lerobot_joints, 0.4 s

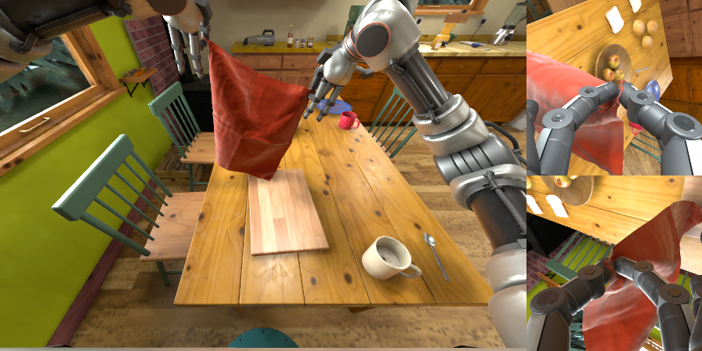R joints 82 30 -49 105 68 -97 -122, 684 -148 1116, 53 32 -79, -83 1 -55, 0, tips 0 -7 145, 23 77 145, 0 7 148, -23 77 145. L joints 116 32 -82 106 68 -91 -132, 674 147 1244, 78 0 -63, 57 -41 71, 0, tips 0 10 145, 23 -87 141, 0 -4 148, -23 -77 145. Torso joints 582. Base. Head 0 45. Camera 131 0 1315, 71 0 -71, 0 -100 0
{"right_j1.pos": 82.0, "right_j2.pos": 30.4, "right_j3.pos": -48.5, "right_j4.pos": 104.9, "right_j5.pos": 68.4, "right_j6.pos": -96.9, "right_j7.pos": -121.7, "right_grip.pos": 0, "right_thumb_x.pos": 0.0, "right_thumb_y.pos": -7.3, "right_thumb_z.pos": 145.4, "right_index_x.pos": 23.0, "right_index_y.pos": 77.4, "right_index_z.pos": 145.5, "right_middle_x.pos": 0.0, "right_middle_y.pos": 7.3, "right_middle_z.pos": 148.4, "right_ring_x.pos": -23.0, "right_ring_y.pos": 77.4, "right_ring_z.pos": 145.5, "left_j1.pos": 115.6, "left_j2.pos": 32.1, "left_j3.pos": -81.5, "left_j4.pos": 106.2, "left_j5.pos": 67.8, "left_j6.pos": -90.9, "left_j7.pos": -131.8, "left_grip.pos": 0, "left_thumb_x.pos": 0.0, "left_thumb_y.pos": 10.3, "left_thumb_z.pos": 145.4, "left_index_x.pos": 23.0, "left_index_y.pos": -87.5, "left_index_z.pos": 141.1, "left_middle_x.pos": 0.0, "left_middle_y.pos": -3.7, "left_middle_z.pos": 147.6, "left_ring_x.pos": -23.0, "left_ring_y.pos": -77.2, "left_ring_z.pos": 145.1, "t1.pos": 582.4, "forward.pos": 0.0, "left.pos": 0.0, "turn_left.pos": 0.0, "pan.pos": 0.0, "tilt.pos": 44.9}

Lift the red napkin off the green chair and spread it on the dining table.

{"right_j1.pos": 92.4, "right_j2.pos": 26.7, "right_j3.pos": -56.9, "right_j4.pos": 99.1, "right_j5.pos": 56.7, "right_j6.pos": -102.4, "right_j7.pos": -122.6, "right_grip.pos": 0, "right_thumb_x.pos": 0.0, "right_thumb_y.pos": 20.6, "right_thumb_z.pos": 128.5, "right_index_x.pos": 23.0, "right_index_y.pos": 77.4, "right_index_z.pos": 145.6, "right_middle_x.pos": 0.0, "right_middle_y.pos": -35.0, "right_middle_z.pos": 116.5, "right_ring_x.pos": -23.0, "right_ring_y.pos": 77.4, "right_ring_z.pos": 145.6, "left_j1.pos": 110.8, "left_j2.pos": 34.0, "left_j3.pos": -82.4, "left_j4.pos": 102.7, "left_j5.pos": 65.8, "left_j6.pos": -86.9, "left_j7.pos": -131.0, "left_grip.pos": 0, "left_thumb_x.pos": 0.0, "left_thumb_y.pos": -18.4, "left_thumb_z.pos": 129.0, "left_index_x.pos": 23.0, "left_index_y.pos": -89.1, "left_index_z.pos": 140.3, "left_middle_x.pos": 0.0, "left_middle_y.pos": 37.0, "left_middle_z.pos": 116.2, "left_ring_x.pos": -23.0, "left_ring_y.pos": -77.3, "left_ring_z.pos": 145.1, "t1.pos": 582.3, "forward.pos": 0.0, "left.pos": 0.1, "turn_left.pos": 0.0, "pan.pos": 0.0, "tilt.pos": 44.9}
